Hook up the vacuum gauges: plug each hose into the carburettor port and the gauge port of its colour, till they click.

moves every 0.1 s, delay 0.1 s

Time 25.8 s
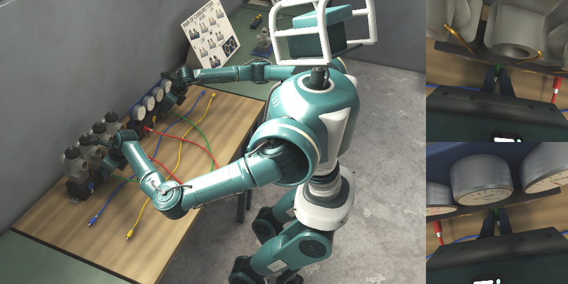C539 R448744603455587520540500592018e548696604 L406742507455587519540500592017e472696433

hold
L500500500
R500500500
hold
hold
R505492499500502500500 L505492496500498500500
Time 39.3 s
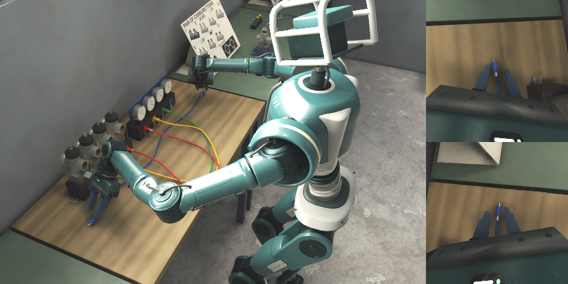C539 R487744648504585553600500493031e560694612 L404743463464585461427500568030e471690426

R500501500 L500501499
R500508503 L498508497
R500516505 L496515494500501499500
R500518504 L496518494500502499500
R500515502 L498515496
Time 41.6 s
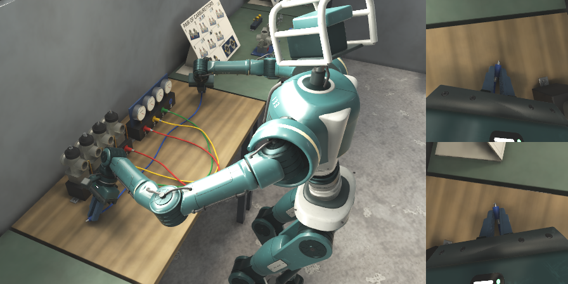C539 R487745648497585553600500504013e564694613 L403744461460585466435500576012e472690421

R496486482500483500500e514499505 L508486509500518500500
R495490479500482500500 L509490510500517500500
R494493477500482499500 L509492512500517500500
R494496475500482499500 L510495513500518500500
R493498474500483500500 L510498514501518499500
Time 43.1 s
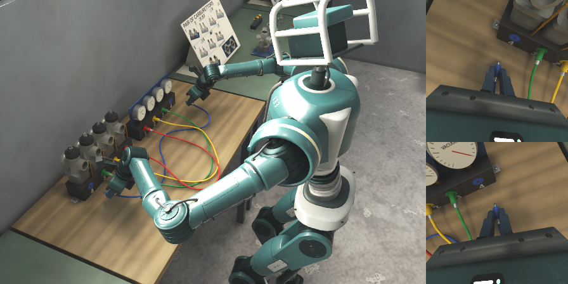C539 R472743615455585527551500586013e571694616 L413741482450585515528500596012e476688408

R490503499500491500500 L494503507500509500500
R491502501500495500500 L493502505500505500500
L495501503500502500500
R498500500
hold
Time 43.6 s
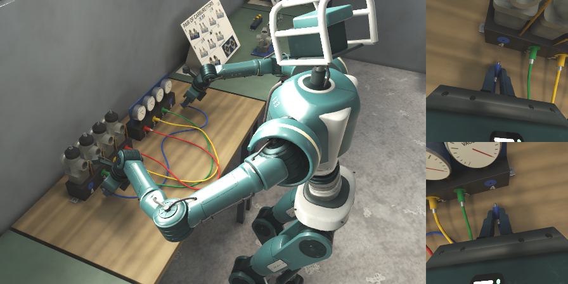C539 R468744614452585521541500591013e569694615 L410742485452585521540500592012e476688410

R500500500
hold
hold
hold
R493500503500499501500 L493500503500500501500
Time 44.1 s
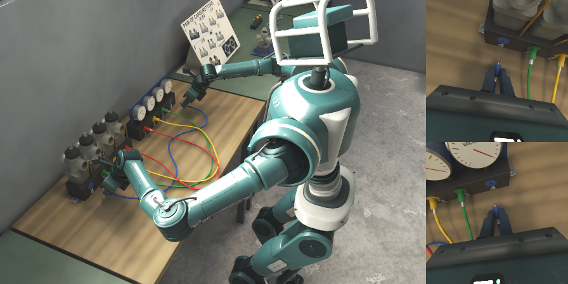C539 R468744614452585522541500591013e569694615 L410742485452585521540500592012e476688410

R486499506 L485500506500501501500
R482499508500500501500 L481500508500501501500
R483499508 L482499508
R487499506 L487499507
R490500504 L490499504
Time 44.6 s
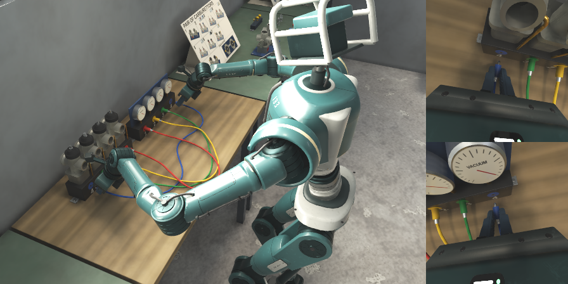C539 R461744618451584521540500592013e562694613 L402742489451585521540500592012e473688417

R492500503 L492500503
R492499503 L492500503
R490499505 L490500505
R486500507 L486500506
R483500508 L483500507501500501500
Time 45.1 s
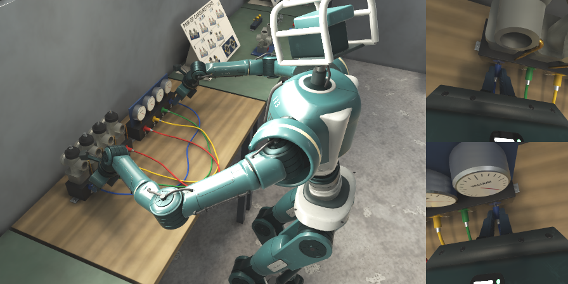C539 R457744619452585521540500592013e558694611 L399742490452585521540500592012e472688421

R481500509 L481500508
L482501508
R484500507502500504500
hold
hold
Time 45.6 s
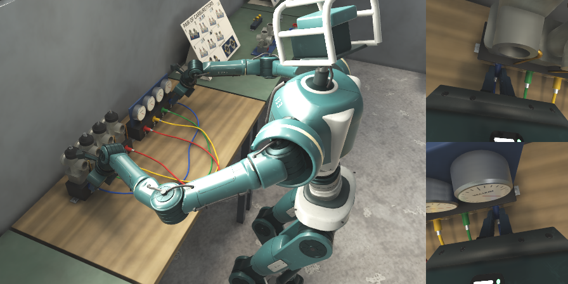C539 R456744619454586520540500592013e556693610 L398742491453586520540500592012e471688423

R494500503 L494500503
R501500500501500503500 L501500500501500503500
R503500499 L503500499
hold
hold
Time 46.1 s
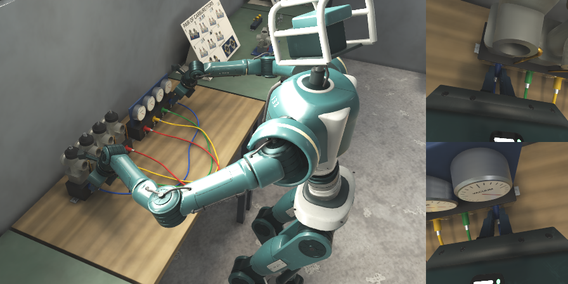C539 R456744620451585521540500592013e558694611 L398742491451585521540500592012e472688420

R502499500500500500518 L501499499500500500518
hold
hold
L501500500
hold
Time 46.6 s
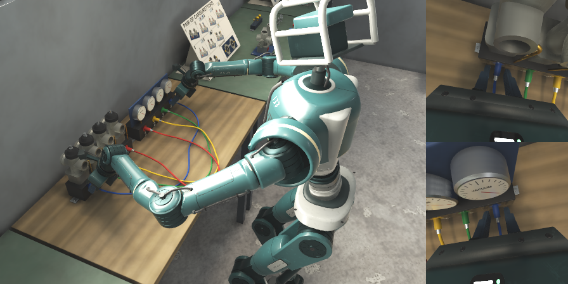C539 R457743619451585521540500592031e559693611 L398742490451585521540500592030e472688420

hold
hold
R503492497500500500530 L503492500500500500530
R506483494 L508483499
R510474487 L517474500
R515470480 L525470502
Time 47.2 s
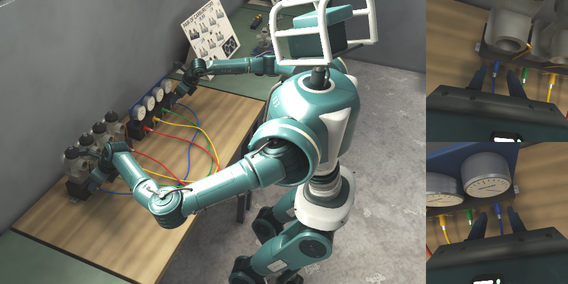C539 R459737616451585521540500592054e561691613 L402736490451585521540500592054e472686417

R518471475 L530471504
R519475473e509496505 L532474504
R519480476e507498503 L530480502
R518485480 L527484500
R515490486 L520489498
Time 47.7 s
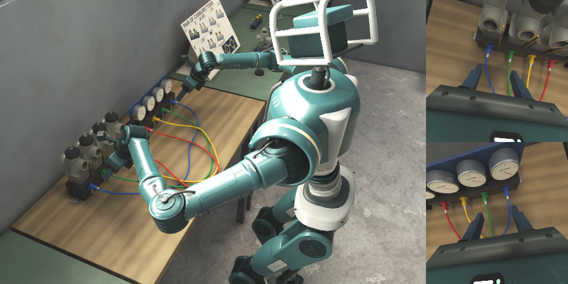C539 R469724604451584521540500592061e567689616 L418723491451585521540500592060e474681410

R510494492 L513493497
R505497496
L502499500
L500500500
hold
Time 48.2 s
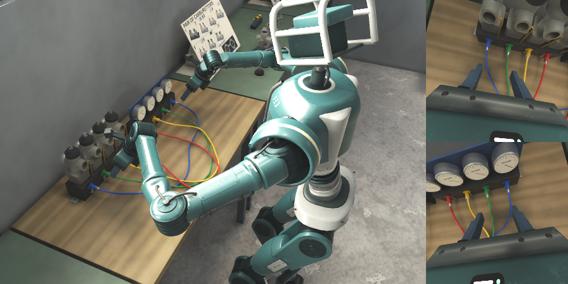C539 R472722601451585521540500592061e568688617 L422721490451585521540500592060e474680408

R500500500
hold
hold
hold
hold
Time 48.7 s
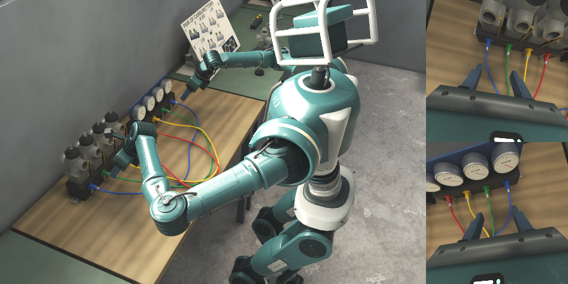C539 R472722601451585521540500592061e568688617 L422721490451585521540500592060e474680408

hold
hold
hold
hold
hold
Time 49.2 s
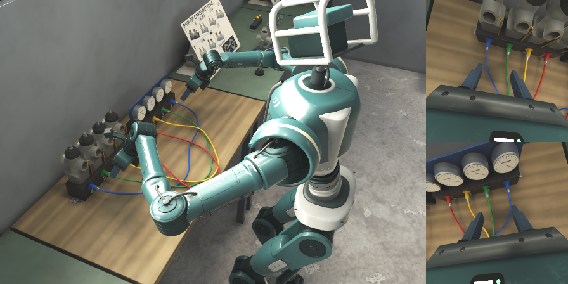C539 R472722601451585521540500592061e568688617 L422721490451585521540500592060e474680408

done
